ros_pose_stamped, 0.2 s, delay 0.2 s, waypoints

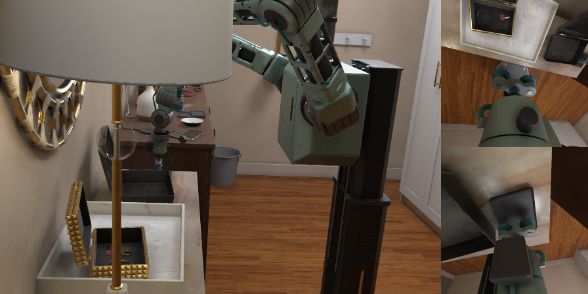R 524 -357 43, 6 -1 -100, -1 -100 1, 40. L 456 206 392, 10 -9 -99, 2 -100 10, 40. Camera 448 1492 659, -8 -96 -27, -100 7 6
right_pose: {position: {x: 0.5237, y: -0.3574, z: 0.0430}, orientation: {x: 1.000, y: -0.003, z: 0.028, w: 0.003}}
right_gripper: {position: 0.0400}
left_pose: {position: {x: 0.4557, y: 0.2055, z: 0.3917}, orientation: {x: 0.998, y: 0.012, z: 0.050, w: 0.048}}
left_gripper: {position: 0.0400}

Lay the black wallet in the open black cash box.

right_pose: {position: {x: 0.5296, y: -0.3579, z: 0.0130}, orientation: {x: 1.000, y: -0.007, z: 0.000, w: -0.004}}
left_pose: {position: {x: 0.4559, y: 0.2055, z: 0.3916}, orientation: {x: 0.998, y: 0.012, z: 0.050, w: 0.048}}
